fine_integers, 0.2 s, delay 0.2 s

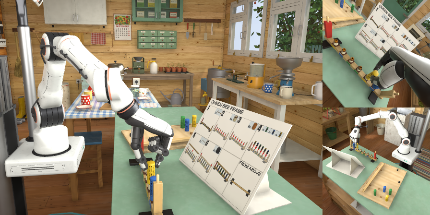R 477 -471 127, 0 -1 -100, 95 32 0, 8, tips 22 45 176, 22 84 178, 9 64 89, -15 61 79, -31 60 72. Base. Camera 386 -1229 486, 15 96 -23, 99 -15 1
47650,-47053,12714,18297,25440,-78,836,2169,4451,17596,2224,8442,17761,922,6393,8891,-1469,6064,7926,-3133,5992,7187,0,0,0

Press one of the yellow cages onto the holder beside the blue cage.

47671,-47061,12310,18292,25432,-79,0,2334,6076,17163,2524,6953,17271,912,6391,8876,-1504,6107,7879,-3066,5985,7184,8,17,4
